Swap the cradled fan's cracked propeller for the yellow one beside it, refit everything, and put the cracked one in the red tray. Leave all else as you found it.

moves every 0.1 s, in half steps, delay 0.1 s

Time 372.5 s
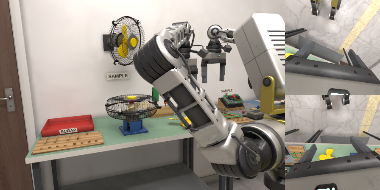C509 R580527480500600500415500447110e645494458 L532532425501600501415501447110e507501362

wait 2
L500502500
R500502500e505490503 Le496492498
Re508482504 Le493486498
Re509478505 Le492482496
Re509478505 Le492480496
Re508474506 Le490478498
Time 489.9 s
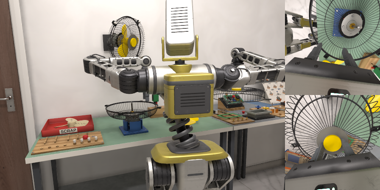C509 R642548551500600500419500558054e668518490 L508555535499600500484500599066e440501524

L607514544e600496560
L605514545502502499500
L605514545502502499500
L604518544500504497500
L601528543500504497507
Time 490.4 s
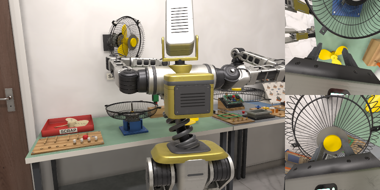C509 R642548551500600500419500558054e668518490 L532558545499600500486500599066e462501536

L593546543e596522522
L586562540502502499508
L576574538502504499500
L568580535502504499504
L554570530
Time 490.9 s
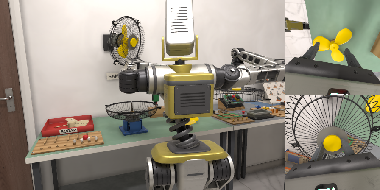C509 R642548551500600500419500558054e668518490 L556571556500600500489500599081e486508541

L539552522
L522528513
hold
hold
hold
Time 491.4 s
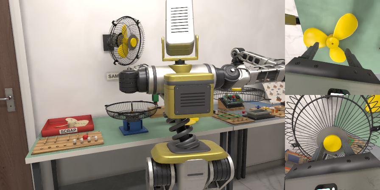C509 R642548551500600500419500558054e668518490 L564582561500600500490500599085e496516541

hold
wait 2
L500516500500500500489
L501532502500500500478
L503542500
L501542502
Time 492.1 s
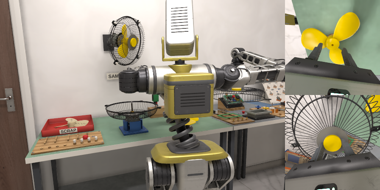C509 R642548551500600500419500558054e668518490 L564587561500600500490500599063e496518541

L500536500e508514501
L500526500
L500512500
hold
L498504501500500500460
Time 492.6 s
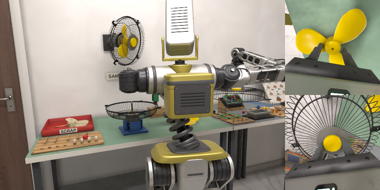C509 R642548551500600500419500558054e668518490 L565593561500600500490500599063e498522541

L498504501500500500460
L498504501500500500460
L500502500500500500490
L500502500500500500490
L500502500500500500490
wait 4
L498480501
L498454501
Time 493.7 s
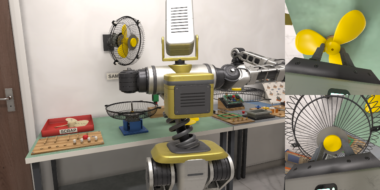C509 R642548551500600500419500558054e668518490 L565593561500600500490500599051e498522541

L500422500500498500500
L502400499
L500390500498498501500e498440494
L497390500498498501500e498438491
L492392499500496500500e495442491
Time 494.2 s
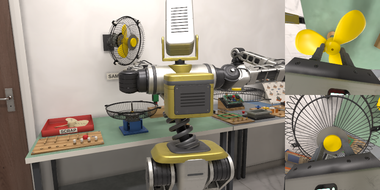C509 R642548551500600500419500558054e668518490 L564570561500600500488500599051e496511541

L479396497e482448491
L450418493500496500500e451458494
L420446488e419470497
L399472485498496501500e400482495
L392488486e395492489
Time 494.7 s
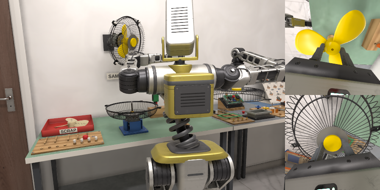C509 R642548551500600500419500558054e669518490 L552548559500600500485500599051e486499539

L391496484498498501500e392500483
L391496484498496501500e393502475
L391496484e398504468
L391498484498496501500e400508461
L391496484e405510454
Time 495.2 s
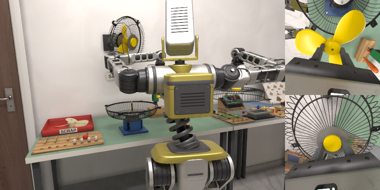C509 R642548551500600500419500558054e668518490 L520547555500600500482500598051e452499531

L391496484500498500500e408512446
L391494484500498500500e413514440
L395494486500496500500e423516439
L414496488e440514446
L438498492498498501500e462506461
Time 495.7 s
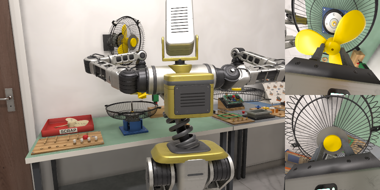C509 R641547551500600500419500558054e668518490 L492546551501600500480500598051e431503516

L468498496e482506481
Le496502495
hold
hold
hold
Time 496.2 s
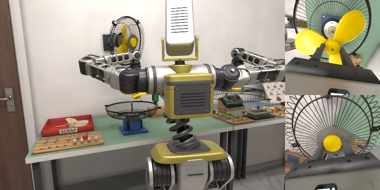C509 R642548551500600500419500558054e669519490 L488546550500600500479500598051e428503513

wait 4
L492502496
L482504491
L476504486
L474504485
L476506486
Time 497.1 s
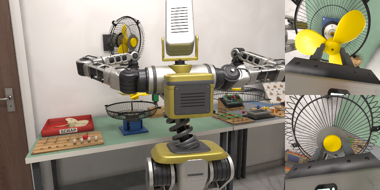C509 R641548551500600500419500558054e668518490 L485546548500600500479500598051e426504511

L480504488
L488502495
hold
L500504500
L500508500500502500500
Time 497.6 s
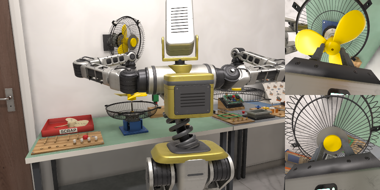C509 R642548551500600500419500558054e668518490 L481547547500600500479500598051e423506507

L500510500500516500500
L500510500500532500500
L500506500500540500500
L500502500502538499500
L500500500502522499500
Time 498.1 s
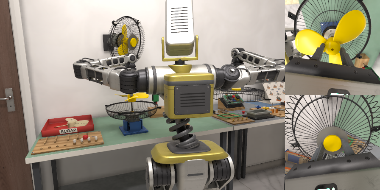C509 R642548551500600500419500558054e668518490 L481549546500600500505500600051e423508507

L500500500500508500500
hold
hold
L500512500
L500526500
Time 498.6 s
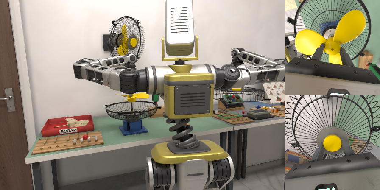C509 R642548551500600500419500558054e668518490 L481550546500600500509500600051e423508507

L500536500e495510497
L500540500e497506497
L502544499e495514497
L502542499e497516500
L500534500
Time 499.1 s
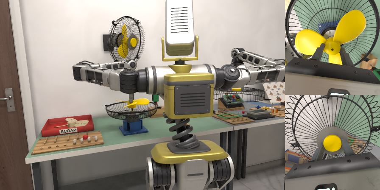C509 R641548551500600500419500558054e668518490 L481561546500600500509500600051e422511507

L502524499
L502512499
hold
hold
L502504499499500498513
hold
